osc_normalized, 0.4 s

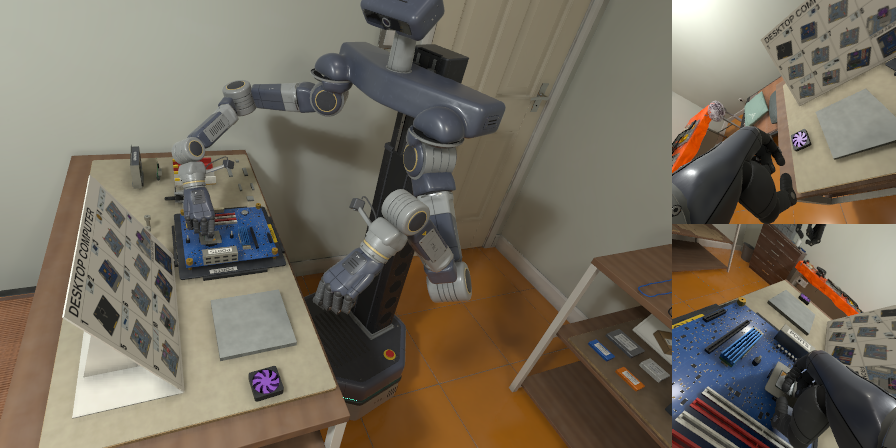R 504 -138 40, -3 2 -100, 20 98 2, 2, tips 18 34 107, 19 57 108, 6 45 65, -10 42 57, -22 42 52. L 431 353 182, 0 0 -100, -100 0 0, 4, tips 18 -33 107, 18 -61 108, 6 -43 74, -10 -40 66, -21 -39 59. Base. Camera 836 772 797, -54 -61 -58, -80 58 14

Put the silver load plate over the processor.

[-0.001, 0.001, -0.003, 0.000, 0.000, 0.000, 0.82, 0.000, -0.030, 0.003, -0.008, 0.038, 0.001, 0.000, 0.000, 0.000, 0.000, 0.000, 0.000, 0.000, 0.000, 0.000, 0.000, 0.000, 0.000, 0.000, 0.000, 0.000, 0.93, 0.000, 0.000, 0.000, 0.000, 0.000, 0.000, 0.000, 0.000, 0.000, 0.000, 0.000, 0.000, 0.000, 0.000, 0.000, 0.000, 0.000, 0.000]
